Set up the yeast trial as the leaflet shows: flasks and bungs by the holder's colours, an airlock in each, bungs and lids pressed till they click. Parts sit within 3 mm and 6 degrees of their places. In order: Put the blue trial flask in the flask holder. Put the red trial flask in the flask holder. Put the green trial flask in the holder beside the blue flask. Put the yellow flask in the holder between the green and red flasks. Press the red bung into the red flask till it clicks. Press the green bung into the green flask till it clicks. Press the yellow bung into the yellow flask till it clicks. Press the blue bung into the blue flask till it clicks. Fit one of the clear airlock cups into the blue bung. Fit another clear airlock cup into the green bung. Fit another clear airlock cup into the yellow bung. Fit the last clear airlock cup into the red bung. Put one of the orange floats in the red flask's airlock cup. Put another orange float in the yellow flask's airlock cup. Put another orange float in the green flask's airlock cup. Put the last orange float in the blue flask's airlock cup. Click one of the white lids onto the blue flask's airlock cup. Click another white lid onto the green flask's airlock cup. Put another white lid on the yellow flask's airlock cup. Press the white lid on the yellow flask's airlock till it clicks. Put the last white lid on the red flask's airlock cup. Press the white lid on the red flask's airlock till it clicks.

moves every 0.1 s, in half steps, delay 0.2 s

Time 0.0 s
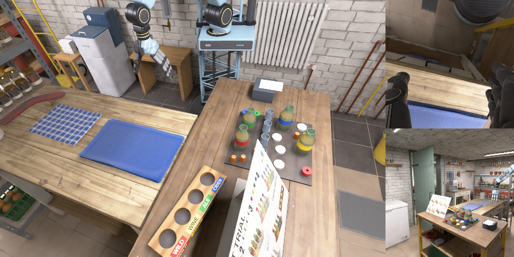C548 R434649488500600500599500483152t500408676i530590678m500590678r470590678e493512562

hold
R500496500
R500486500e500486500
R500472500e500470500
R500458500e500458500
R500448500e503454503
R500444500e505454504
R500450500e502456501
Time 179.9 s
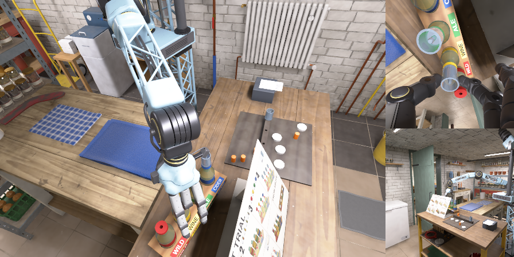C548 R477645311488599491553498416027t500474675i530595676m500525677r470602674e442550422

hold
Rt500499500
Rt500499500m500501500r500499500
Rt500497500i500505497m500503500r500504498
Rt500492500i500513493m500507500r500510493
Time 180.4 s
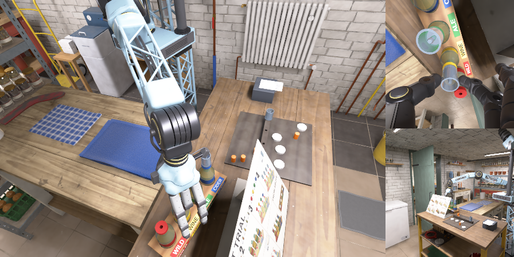C548 R477645311488599491553498416032t500472675i530595676m500527678r470602674e442550422

Ri500517491r500515490
Ri500521487m500504500r500512491
Rt500498500i500517489r500512491
Ri500512491r500506495
Rr500505496
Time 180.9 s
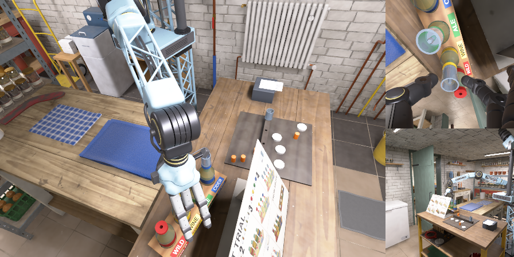C548 R477645311488599491554498416045t500464675i530617663m500533678r470616665e442550422

Ri500503497r500505496
Rr500504496
R499496502t500498500i500501499m500502500r500504496
R499480502r500504496
R500464503e492486503
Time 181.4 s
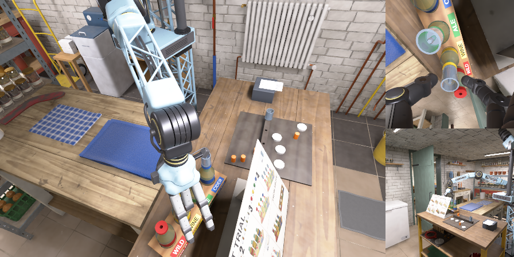C548 R477645311488599491554498416046t500464675i530624658m500533678r470621661e442550422

R510454516
R517458536
R532466564
R543476588
R548482600
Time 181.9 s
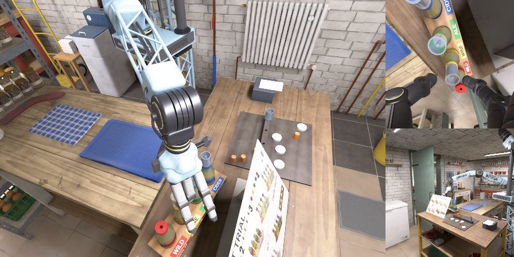C548 R481635317488599490554498416049t500463675i530625657m500535678r470621660e441539426

R550486601
R548490600502498501500
R548494600502494501500
R550498601502486501500
R551504600500478503500
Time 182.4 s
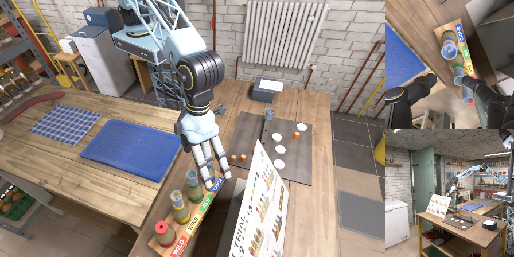C548 R493633343488599489555498417049t500463675i530625657m500535678r470621660e443518439

R555512598499476504500
R559520593499476504500e519470533
R563526589499476504500
R566528583499476504500
R574532580499474502500
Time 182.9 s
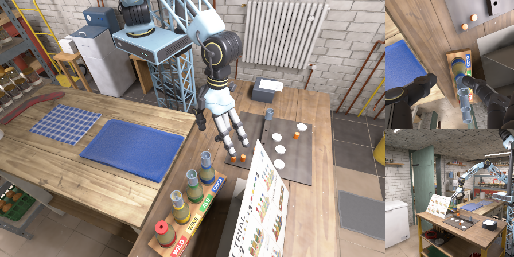C548 R508636368487598485571499430049t500463675i530625657m500535678r470621660e449507449

R578532575499474502500
R577534569497476503500
R580532569497476503500
R584532568496476502500
R583532566496476502500
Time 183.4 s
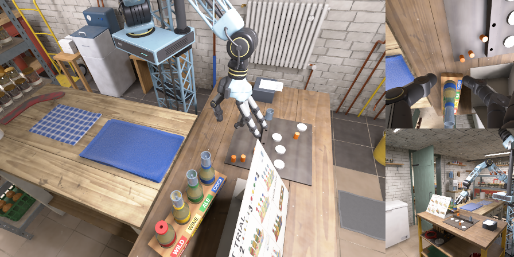C548 R528645387488597480585500447049t500463675i530625657m500535678r470621660e461508454

R584532565496476502500
R587530565496476502500
R588526563496480502500
R587526565499486502500
R585526563e558532513
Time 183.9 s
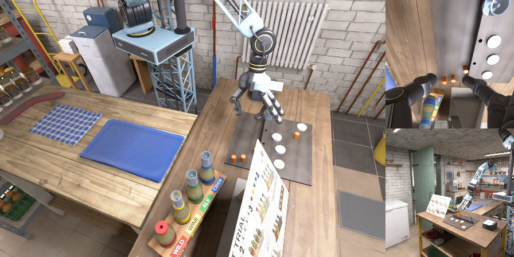C548 R551653404491596474594500466049t500463675i530625657m500535678r470621660e476512459

R587524562498498499500e558534516
R584524559
R576522555
R555520540
R532516525
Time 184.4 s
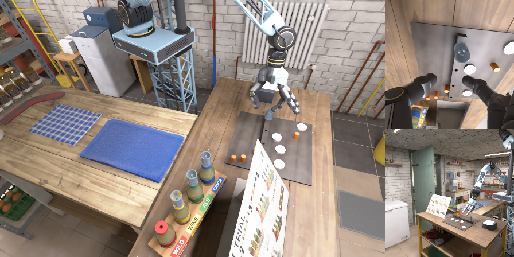C548 R572660420491596474595500469049t500463675i530625657m500535678r470621660e492521464

R513510509
hold
hold
hold
R497512500
R498524499
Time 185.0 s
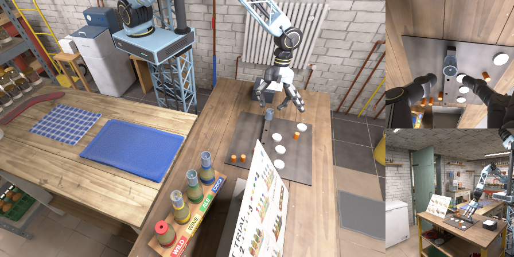C548 R577662423492596473595500469049t500463675i530625657m500535678r470621660e495523465

R498534499
R500534497
R498532499
R500528500
R499518502
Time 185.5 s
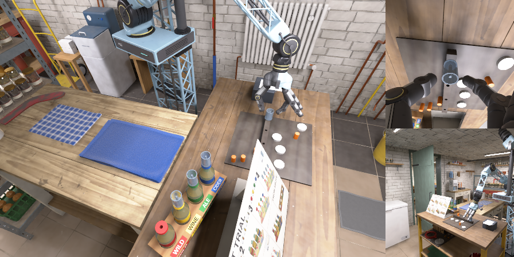C548 R577670422491596474595500469049t500463675i530625657m500535678r470621660e498528464

hold
hold
Rt500501500m500499500r500504496
Rt500504500m500495500
Rt500508500m500492500
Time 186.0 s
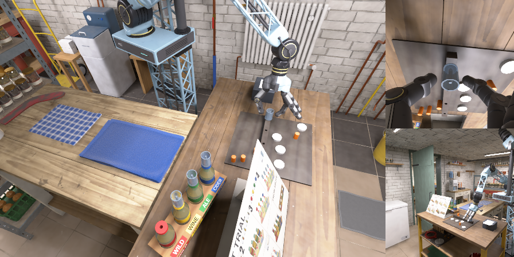C548 R577672422492596473595500469049t500463675i530625657m500535678r470621660e499529463

Rt500510500m500489500r500504496
Rt500511500m500490500
Rt500503500i500499501m500495499r500504497
Rt500506498i500495504m500488496r500501499
Rt500511496i500493506m500480492r500496503
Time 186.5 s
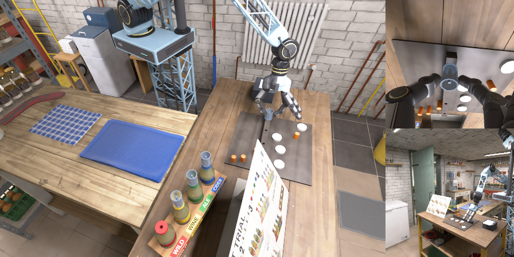C548 R577672422492596473595500469030t500472676i530624657m500526678r470620661e498529463

Rt500512495i500493506m500479492r500492506
Rt500514496i500492506m500479493r500492506
Ri500492506r500492506
Ri500492506r500492505
Ri500492505r500492505
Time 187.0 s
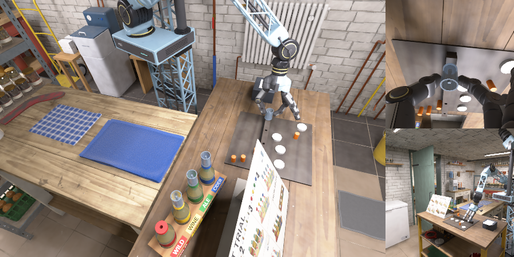C548 R577672422492596473595500469028t500473675i530614666m500524677r470613666e499529463

R500496500i500492505r500492505
R500480500r500492505
R497464500i500494503r500492504
R485452490
R467452477i500495503
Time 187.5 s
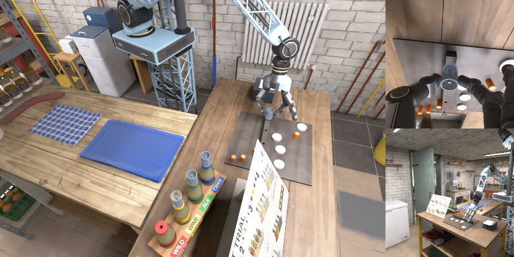C548 R577669422492596473595499469028t500473675i530604672m500524678r470601674e497527464

R444458457i500495502r500496502
R425464443
R414468434
R411468431i500497501e430468471
R410470436
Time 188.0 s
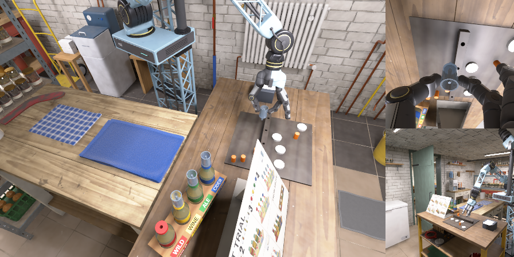C548 R562658410492596473595499469028t500473675i530596675m500524678r470595676e485517461

R410468436
R412468437502500501500
R412468437
R410470436
R410468436
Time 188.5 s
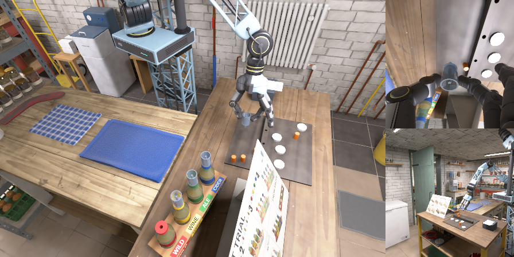C548 R539650393492596474595500469028t500473675i530594676m500524678r470595677e467510456

R412468437
R412468437
R410468436
R412468434
R414470434
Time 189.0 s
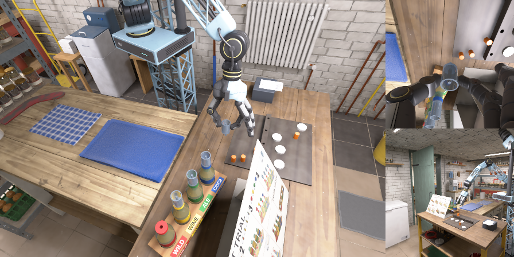C548 R516642376492596474595500469028t500473675i530594676m500524678r470595677e451505453

R416470432e438498486
R414470431
R414470428
R419472425
R423474423
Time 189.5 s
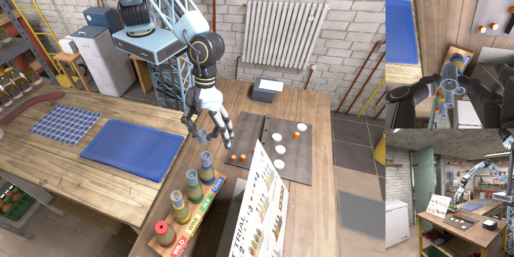C548 R494634358491596474595500469028t500473675i530594676m500524678r470595677e436504449

R425478419
R428480414
R437482408
R443484403
R450490399
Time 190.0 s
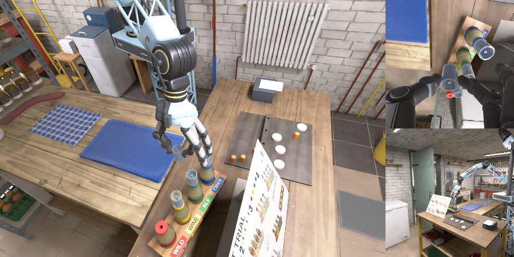C548 R475629336491596474595500469028t500473675i530594676m500524678r470595677e426511442

R458496395
R469502392
R481506391
R490510401
R498512414
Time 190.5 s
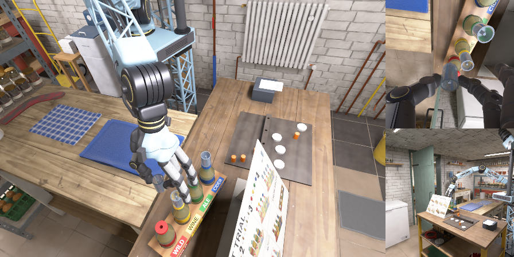C548 R466628309491596475595500469028t500473675i530594676m500524678r470595677e425530428

R503514432
R504518453
R504514474
R501506490
hold
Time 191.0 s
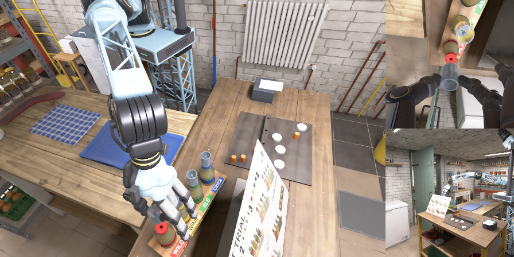C548 R465632293491596475595501469028t500473675i530594676m500524678r470595677e433552420

hold
hold
R500512500
R500522500
R500528500
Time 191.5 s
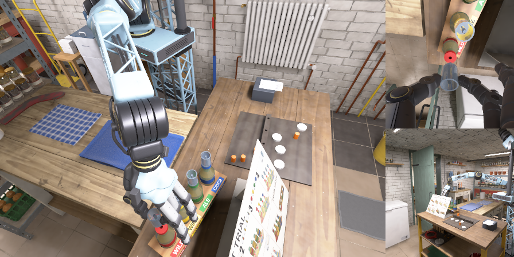C548 R465633293491596474595500469028t500473675i530594676m500524678r470595677e433552420

R499522502
R499518502
R499516502
R502522501
R500526500
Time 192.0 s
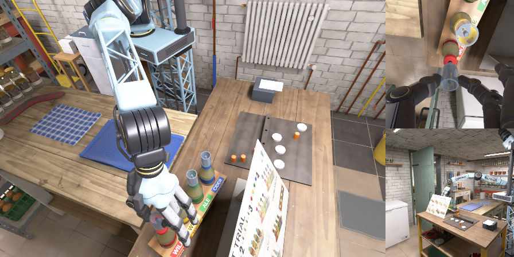C548 R465639293491596474595500469028t500473675i530594676m500524678r470595677e433554419

R499526502
R499522502
R500514503
hold
hold
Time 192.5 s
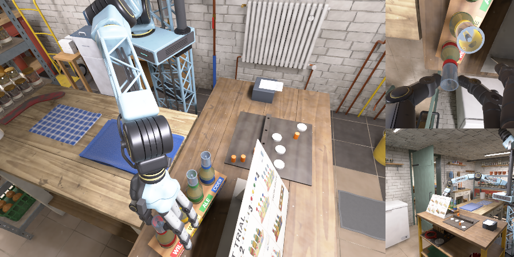C548 R465645293491596474595500469028t500473675i530594676m500524678r470595677e433556418

hold
R500500500t500510497m500484495
Rt500503499m500494498
Rt500499500m500501500
hold
Rt500499500
Rt500499500m500501500
Rt500497500m500503500
Rt500493500i500510495m500508500r500510495
Rt500492500i500517491m500507500r500517491
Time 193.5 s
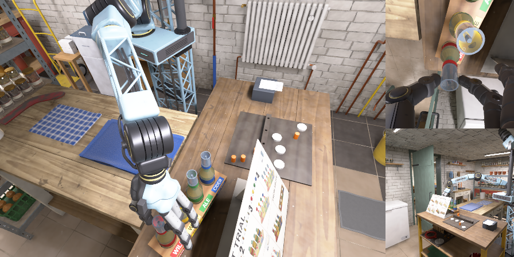C548 R466645293491596474595500469032t500471675i530594676m500527678r470595677e433556418

Rt500495500i500517491r500521487
Rt500498500i500516490m500501500r500519487
Ri500514489
Ri500511491r500509493
Ri500508494
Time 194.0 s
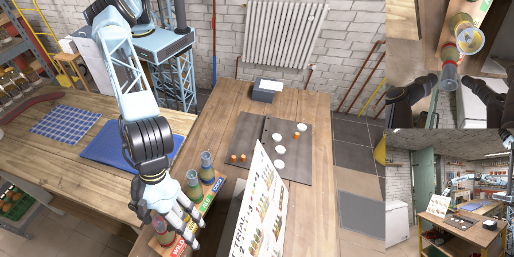C548 R466645293491596474595500469046t500464675i530615665m500534678r470618663e433556418

Rr500503497
hold
hold
R499480502r500504497
R500462503
R508448518r500503497e493462508
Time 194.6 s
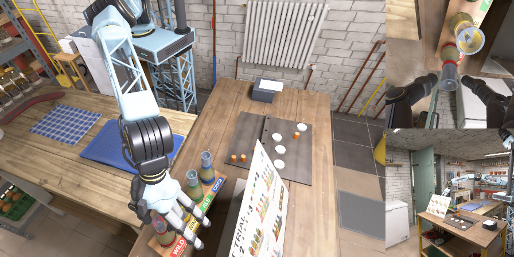C548 R466645293491596474595500469046t500464675i530624657m500533678r470622660e433556418

R520450535t500501500m500498500r500501499e491442516
R533454563t500504500m500495500e488412529
R545462586e490398542
R548470600t500504500m500496500e494398547
R549476603t500501500m500499500e499408550
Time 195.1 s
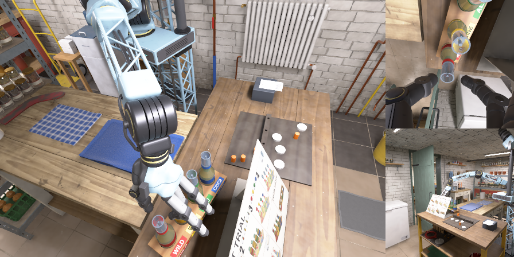C548 R471634302491596473595500469042t500466675i530624657m500531678r470625656e431538425

R546482603t500504499i500498501m500492498r500498502e504418548
R547486604t500500501i500500499m500499500r500499500e506428548
R547494604t500501500i500501499m500498499
R549502603503502500500t500507498i500497503m500490497r500496503
R554512600503510500500t500502500i500501500m500502501r500502499
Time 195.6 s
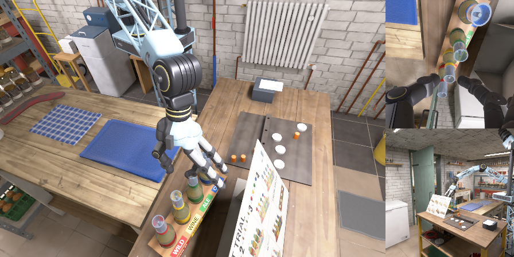C548 R483629328491596473595500469033t500469675i530623658m500525677r470623658e432516438

R558522595503518500500r500501500
R563532589502528501500i500502498r500502498
R568540580502532501500t500499501
R575552570503534500500
R575560557501534498500i500504497
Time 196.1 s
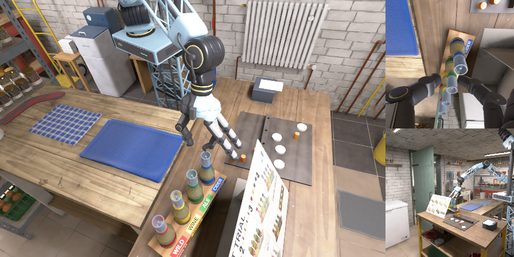C548 R498634353487596475589500455032t500471675i530624658m500527678r470624658e444509447

R576568544500534500500
R579572537500534500500i500504497
R576582526500534500500i500501499
R568586519500532500500e571574476
R555590513500528500500e561576476
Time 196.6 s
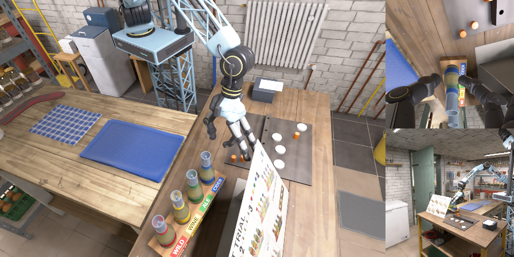C548 R518651366481596481571500430033t500470676i530626656m500527678r470625657e465520445

R540588508498522499500i500502498e550572479
R523572504498512499500
R509548502i500503497
R500520500498500499500
hold
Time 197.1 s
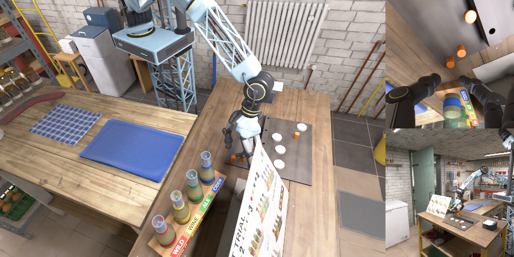C548 R529672368477596485556501417033t500470676i530623659m500527678r470625656e476536440

hold
R499500502
hold
hold
R500512503
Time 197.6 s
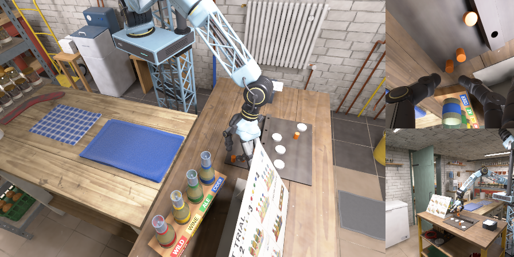C548 R529674368477596484556500417033t500470676i530622659m500527678r470625656e476537440

R500528503
R500536503
R499532502
R499518502
hold
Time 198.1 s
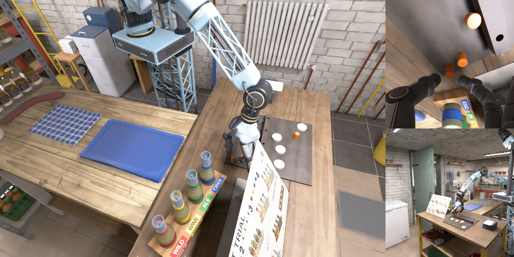C548 R529680369477596485556500417033t500470676i530622659m500527678r470625656e478540439

hold
Rt500502500i500502498m500498500
Rt500505500m500494500
Rt500509500m500491500
Rt500510500i500503497m500494500
Rt500505500m500494500
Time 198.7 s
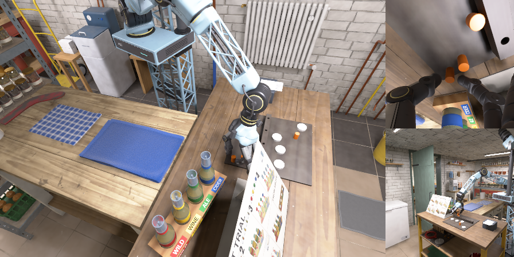C548 R529681369477596484556500417025t500474676i530621660m500523678r470625656e478541439

Rt500505500m500495500
Rt500502499i500503497m500495498r500499502
Rt500505498i500499501m500491496r500496504
Ri500495504r500493506
Rt500507498i500492506m500491497r500493506
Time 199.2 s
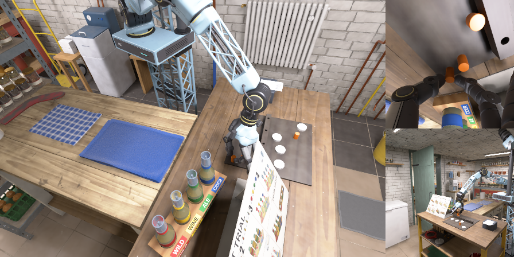C548 R529681369477596484556500417015t500480676i530620661m500518678r470624658e478541439

Ri500492506r500492506
Ri500492506r500492506
Rt500506498i500492505r500492506
R499496502i500495503r500492505
R499482502r500492505
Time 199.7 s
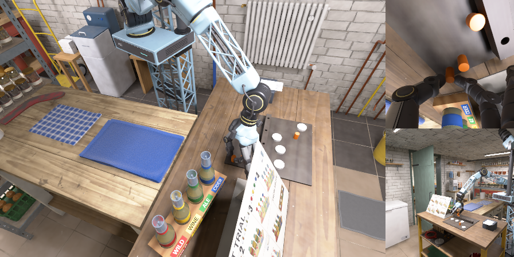C548 R529681369477596484556500417014t500481676i530609669m500518678r470612667e478541439

R497462500500498500500i500496502r500492505
R490432499500492500500i500495503r500492505
R480412499500488500500i500495503r500493504
R463400494500486500500i500496502
R447402494500484500500
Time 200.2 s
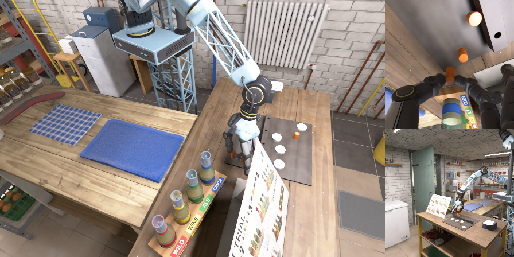C548 R527669369478596483560500420014t500481676i530602673m500518678r470601674e474532442

R434408491502484501500
R425416488502484501500i500498501r500498501
R419424480502484501500
R417428473503484500500e423450510
R415436461503484500500e425464504
